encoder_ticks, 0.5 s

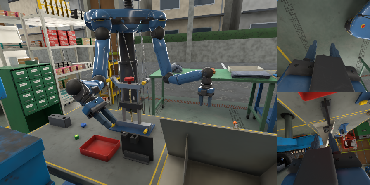R joints 21 30 78 46 -87 117, 681 -279 914, 50 57 -65, -75 66 1, 31. L joints 25 12 98 0 -108 -88, 471 397 801, 3 2 -100, -89 -46 -3, 44. Torso joints 633. Base. Camera 1258 -326 1231, -91 28 -31, 31 95 -4
2290,2385,2933,2566,1055,3377,31,2331,2187,3162,2047,817,1051,44,633,0,0,2048

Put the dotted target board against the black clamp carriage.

2299,2306,2886,2672,1162,3251,31,2331,2186,3162,2047,817,1051,44,633,0,0,2048
